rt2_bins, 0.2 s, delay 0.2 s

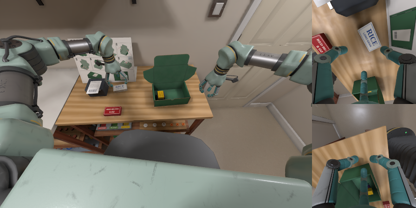R 531 -253 975, 0 0 -100, -79 61 0, 33, tips 0 -24 146, 21 12 147, -21 12 146. L 570 309 968, 0 -1 -100, 93 37 -1, 88, tips 0 53 147, 45 -27 147, -45 -26 146. Base. Head 6 56. Camera 97 8 1456, 54 6 -84, 11 -99 0

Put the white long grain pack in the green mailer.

0 128 128 128 128 128 128 197 128 128 128 128 128 128 128 128 128 128 129 126 128 128 128 96 128 128 128 128 128 128 128 128 128 128 128 128 128 128
